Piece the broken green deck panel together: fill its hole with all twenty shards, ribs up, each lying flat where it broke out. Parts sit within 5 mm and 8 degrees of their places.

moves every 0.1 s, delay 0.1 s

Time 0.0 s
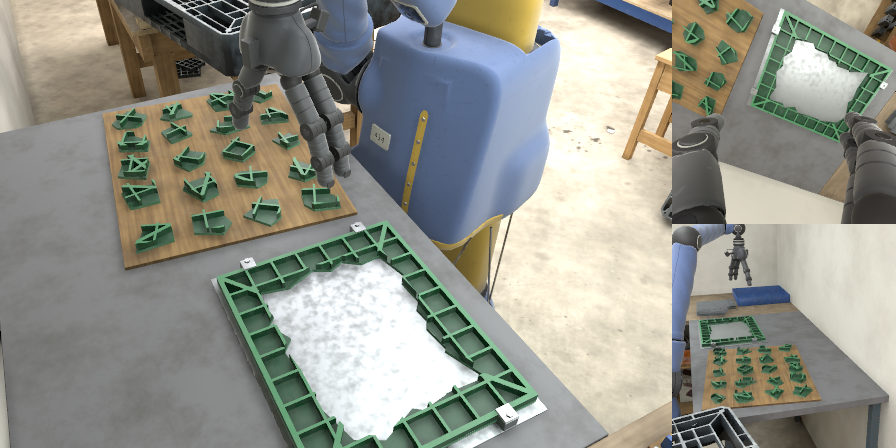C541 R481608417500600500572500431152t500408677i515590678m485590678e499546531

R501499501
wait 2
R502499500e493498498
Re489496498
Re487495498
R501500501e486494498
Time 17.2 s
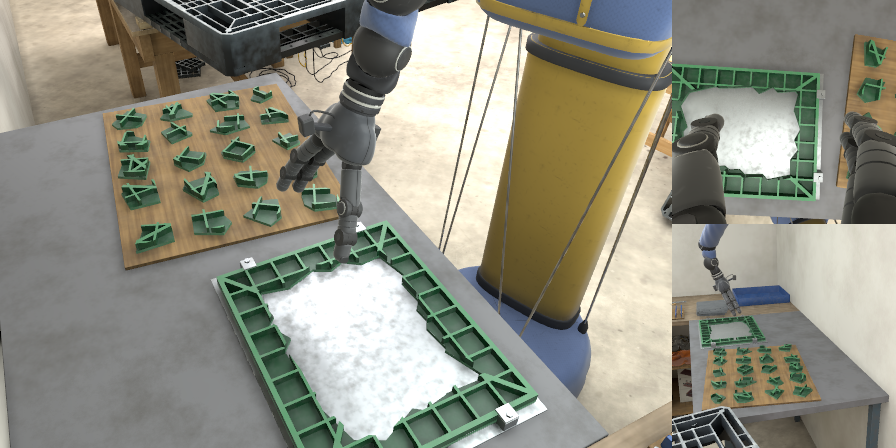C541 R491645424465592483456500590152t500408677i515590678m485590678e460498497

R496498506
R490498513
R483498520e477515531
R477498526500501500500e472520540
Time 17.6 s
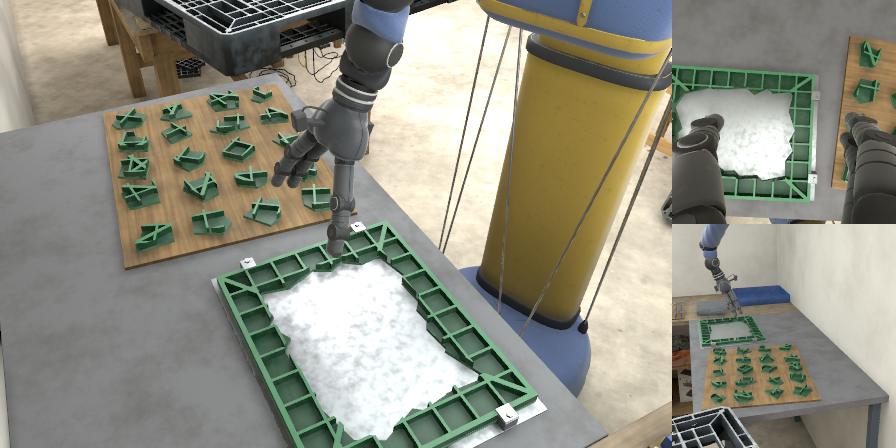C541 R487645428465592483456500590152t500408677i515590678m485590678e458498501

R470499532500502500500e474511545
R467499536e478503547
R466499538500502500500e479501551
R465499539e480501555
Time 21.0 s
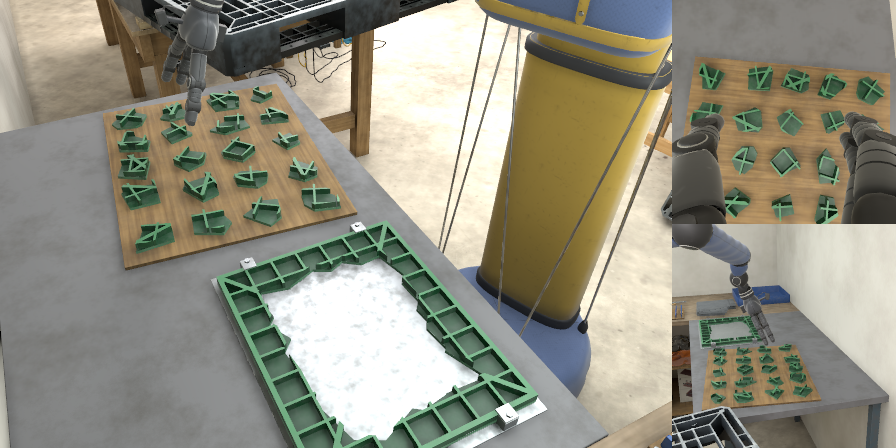C541 R422645519464592486464500593152t500408677i515590678m485590678e446526632

R497498511
R499499506
hold
hold
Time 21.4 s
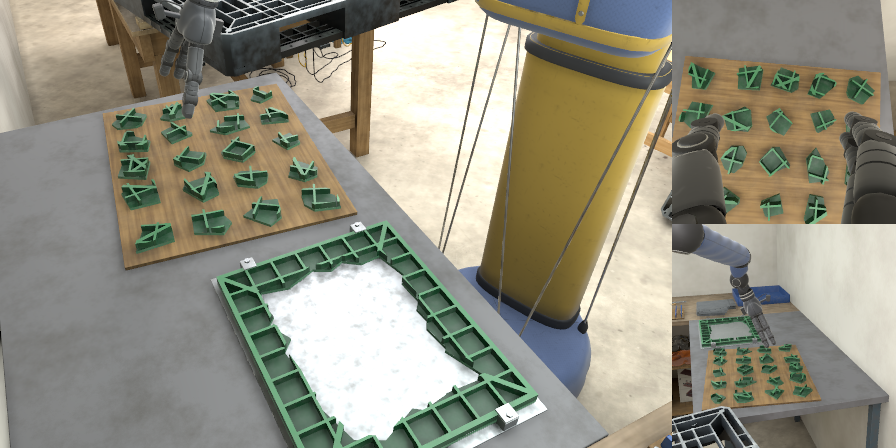C541 R420645524464592486464500593152t500408677i515590678m485590678e450528638

hold
hold
R499498507
R496498514
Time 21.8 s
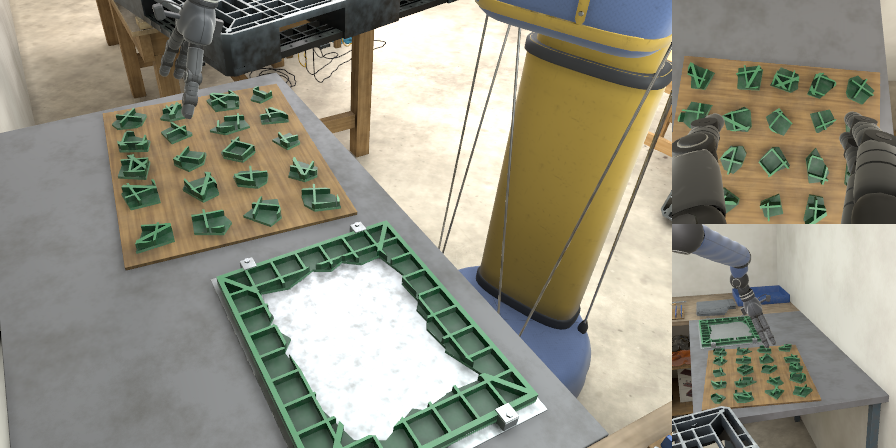C541 R420645525464592486464500593152t500408677i515590678m485590678e450528638

R494498522
R491498528
R487498536
R485498541
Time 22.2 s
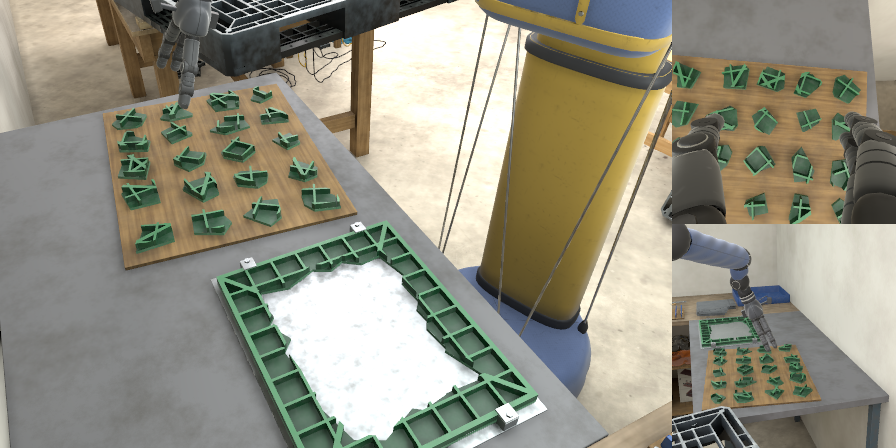C541 R416645536464592486464500593152t500408677i515590678m485590678e455531648

R485498542
R485498540
R486498537
R489498532e524512525
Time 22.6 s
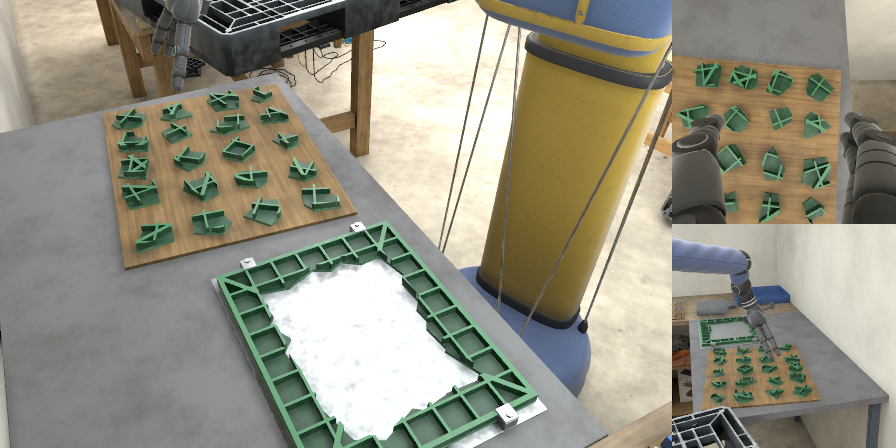C541 R408645554464592486464500593152t500408677i515590678m485590678e468537665

R491498526e519511519
R493498522e516509515
R495499517e512506511
R497498511
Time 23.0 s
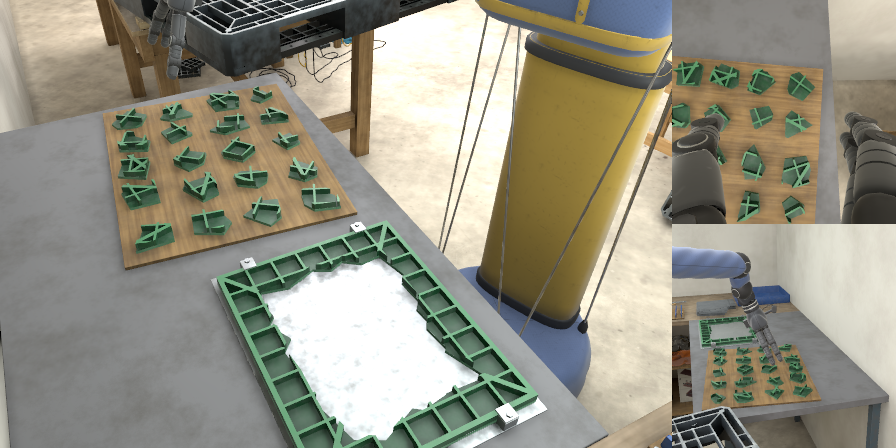C541 R404645566464592486464500593152t500408677i515590678m485590678e477541674

R499498505
R501499502
hold
R502499500
hold
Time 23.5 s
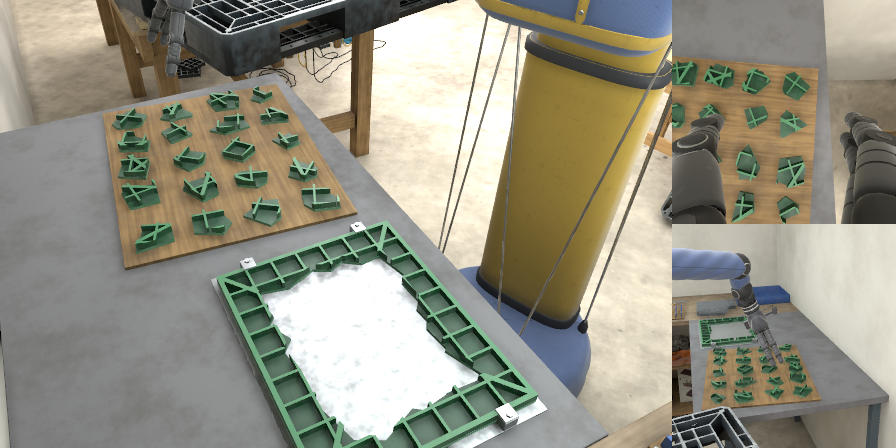C541 R403645568464592486464500593152t500408677i515590678m485590678e479542676

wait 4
R501498499
hold
hold
hold
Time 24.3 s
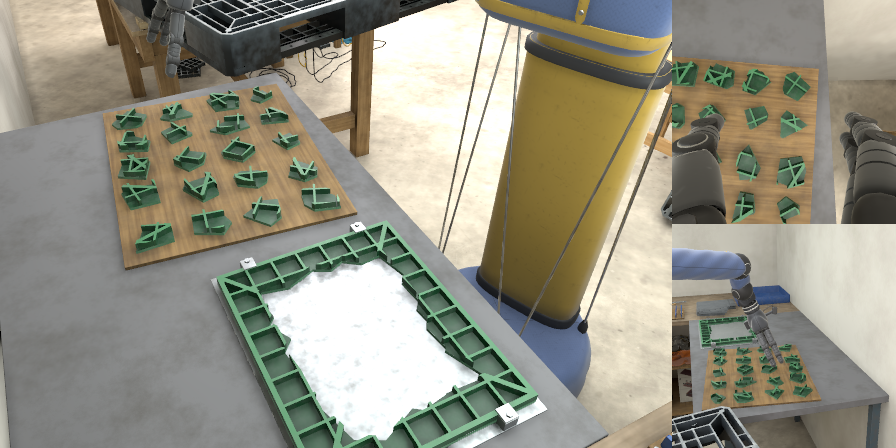C541 R403645567464592486464500593152t500408677i515590678m485590678e478542675

R499497503500513499500t500508500i500492500m500492500
R496498505501526498500t500512500i500488500m500488500
R494500504501532498500t500511500i500489500m500489500
R494501504501536498500t500509499i500490499m500490499
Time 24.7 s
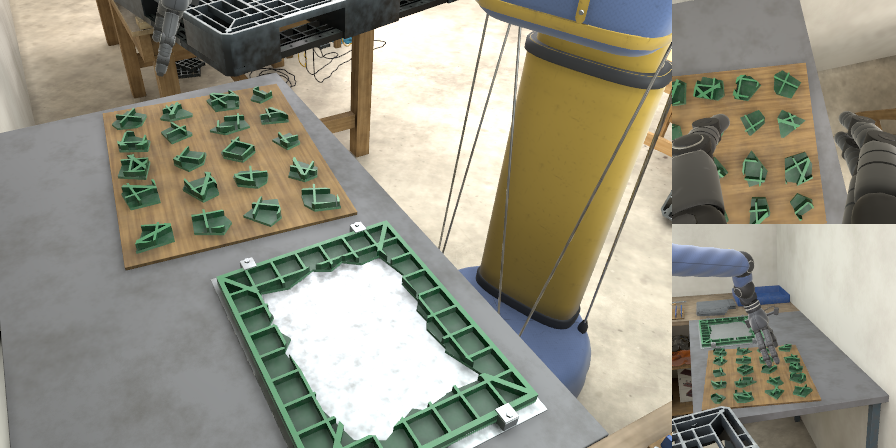C541 R402645569463593495489501599141t500417677i515581679m485581679e474540671

R496503503500538497500t500507500i500489500m500489500
R498504502500538497500t500506500i500489500m500489500
R499505501500538497500t500506500i500488500m500488500
R499505500499539497500t500507500i500489500m500489500e474488461
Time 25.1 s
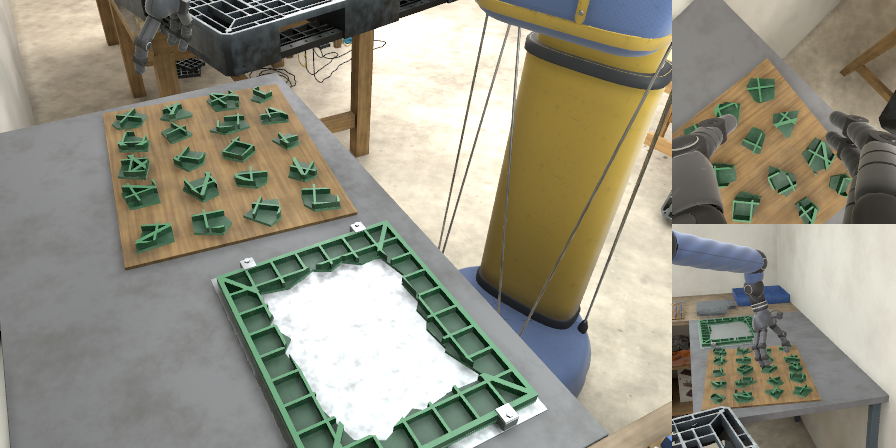C541 R399648571470595514545501589119t500426677i515568678m485568678e461534657

R500506500499539497500t500507500i500489500m500489500e478488464
R499505500499539498500t500508500i500488500m500488500
R499504500498539498500t500508500i500488500m500488500
R500505500497539499500t500509500i500488500m500488500
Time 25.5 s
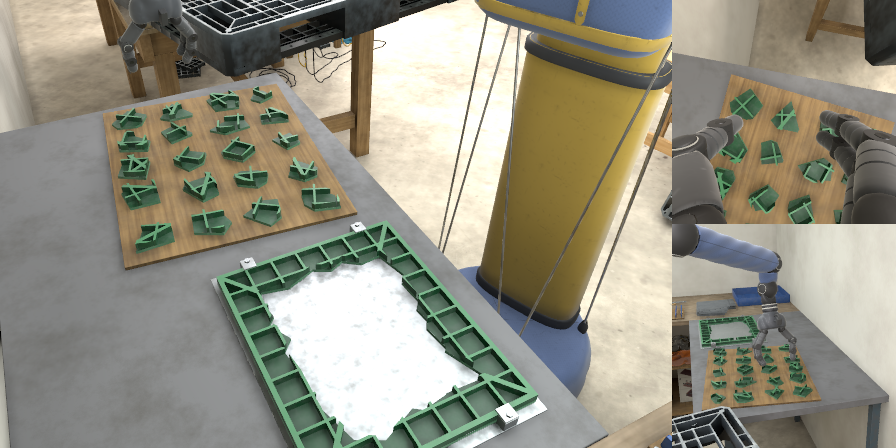C541 R399651571486596525588500548097t500435677i515554678m485554678e452529642

R500505500497539499500t500509500i500488500m500488500
R500505502497539499500t500510500i500488500m500488500e494500488
R500504501497539500500t500509500i500488500m500488500e496500492
R500504500497539501500t500510500i500488500m500488500e498503496
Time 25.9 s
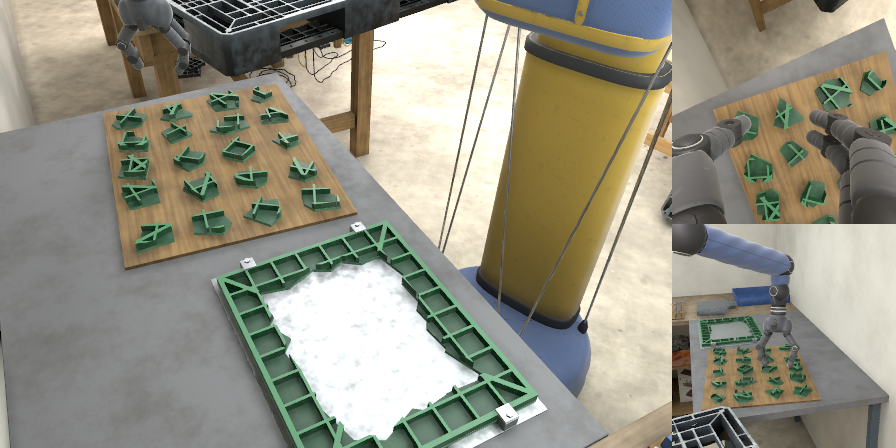C541 R398654572503597524599500489072t500446677i515541678m485541678e449529636

R500505501497539501500t500511500i500494500m500494500e500506500
R501505502497539501500t500512500i500494500m500494500e502505504
R501505502498539502500t500512500e502505507
R500504501498539503500t500512500e504505509
